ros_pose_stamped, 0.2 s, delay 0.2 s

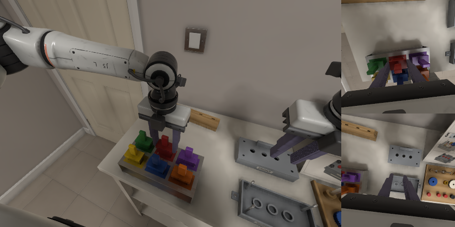R 404 -200 188, 20 -2 -98, -11 -99 0, 34. L 394 114 115, 0 0 -100, -12 -99 0, 57. Base. Camera 149 23 501, 70 21 -69, 28 -96 0
right_pose: {position: {x: 0.4040, y: -0.1996, z: 0.1877}, orientation: {x: 0.993, y: -0.057, z: 0.100, w: 0.006}}
right_gripper: {position: 0.0340}
left_pose: {position: {x: 0.3942, y: 0.1140, z: 0.1145}, orientation: {x: 0.998, y: -0.058, z: 0.000, w: 0.001}}
left_gripper: {position: 0.0574}
base: {forward: 0.0000, left: 0.0000, turn_left: 0.000}

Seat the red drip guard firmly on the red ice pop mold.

right_pose: {position: {x: 0.4040, y: -0.1996, z: 0.1877}, orientation: {x: 0.993, y: -0.057, z: 0.099, w: 0.006}}
left_pose: {position: {x: 0.3941, y: 0.1140, z: 0.1295}, orientation: {x: 0.998, y: -0.058, z: 0.000, w: 0.001}}
left_gripper: {position: 0.0477}
base: {forward: 0.0000, left: 0.0001, turn_left: 0.000}
